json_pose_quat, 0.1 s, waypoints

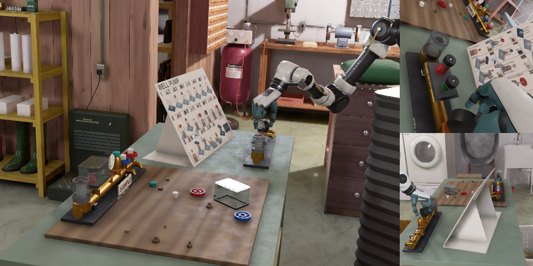R 466 -402 985, 1 -4 -100, 99 -13 2, 36, tips 16 12 124, 15 82 126, 6 44 74, -10 40 66, -21 39 59. Base. Camera 1891 808 1482, -65 -71 -28, -75 66 4
{"arm": {"position": [0.466, -0.402, 0.985], "rotation": [0.018, 0.753, 0.657, -0.007], "gripper": 0.036, "thumb": [0.016, 0.012, 0.124], "index": [0.015, 0.082, 0.126], "middle": [0.006, 0.044, 0.074], "ring": [-0.010, 0.040, 0.066], "little": [-0.021, 0.039, 0.059]}, "base": [0.000, 0.000, 0.000]}

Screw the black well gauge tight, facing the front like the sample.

{"arm": {"position": [0.466, -0.402, 0.986], "rotation": [0.007, 0.522, 0.853, 0.001], "middle": [0.006, 0.044, 0.073], "little": [-0.021, 0.039, 0.060]}, "base": [0.000, 0.000, -0.001]}
